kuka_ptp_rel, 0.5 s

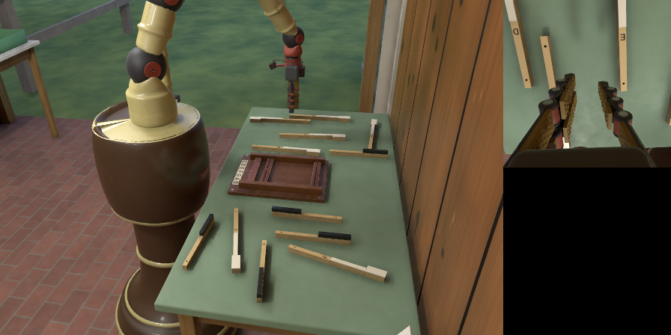R joints -51 24 28 92 -1 37 43, 394 446 929, 0 -1 -100, 15 -99 2, 31. Torso joints 277. Base. Camera 832 -1145 1640, -31 80 -52, 94 35 -3

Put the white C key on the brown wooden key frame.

PTP_REL {A1 -5.25, A2 5.49, A3 -0.33, A4 -5.29, A5 -0.05, A6 -0.50, A7 4.38}
